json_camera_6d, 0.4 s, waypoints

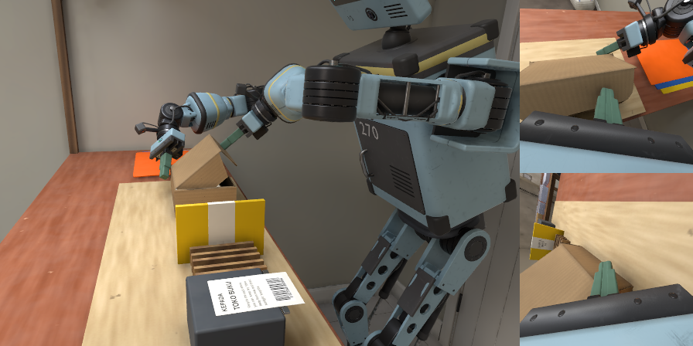R -263 3 1058, 5 82 -57, -70 44 57, 0. L -91 -78 1032, -75 58 31, 17 -29 94, 0. Base. Camera 385, 3 -96 -29
{"right": {"position": [-0.263, 0.003, 1.058], "rotation": [-0.713, -0.367, -0.598, -0.699, 0.437, 0.566], "gripper": 0.000}, "left": {"position": [-0.091, -0.078, 1.032], "rotation": [-0.641, -0.758, -0.118, 0.169, -0.290, 0.942], "gripper": 0.000}, "base": [0.000, 0.000, 0.000]}

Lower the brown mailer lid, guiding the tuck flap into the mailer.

{"right": {"position": [-0.261, 0.004, 1.058], "rotation": [-0.712, -0.364, -0.601, -0.700, 0.440, 0.563], "gripper": 0.000}, "left": {"position": [-0.097, -0.054, 1.038], "rotation": [-0.642, -0.758, -0.112, 0.169, -0.283, 0.944], "gripper": 0.000}, "base": [0.000, 0.000, 0.000]}
